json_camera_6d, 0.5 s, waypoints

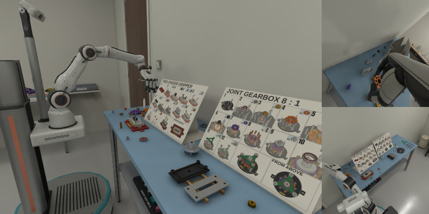R -79 -114 1410, -4 97 23, 70 18 -69, 17, tips 25 40 155, 24 94 157, 9 62 105, -14 57 94, -30 55 84. Base. Camera 387, -1 -96 -26
{"arm": {"position": [-0.079, -0.114, 1.410], "rotation": [0.709, -0.135, 0.693, 0.705, 0.185, -0.685], "gripper": 0.017, "thumb": [0.025, 0.040, 0.155], "index": [0.024, 0.094, 0.157], "middle": [0.009, 0.062, 0.105], "ring": [-0.014, 0.057, 0.094], "little": [-0.030, 0.055, 0.084]}, "base": [0.000, 0.000, 0.000]}

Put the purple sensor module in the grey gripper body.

{"arm": {"position": [-0.062, -0.086, 1.479], "rotation": [0.481, -0.236, 0.845, 0.877, 0.119, -0.466], "gripper": 0.017, "thumb": [0.025, 0.039, 0.155], "index": [0.024, 0.094, 0.157], "middle": [0.009, 0.062, 0.105], "ring": [-0.014, 0.057, 0.093], "little": [-0.030, 0.055, 0.084]}, "base": [0.000, 0.000, 0.000]}
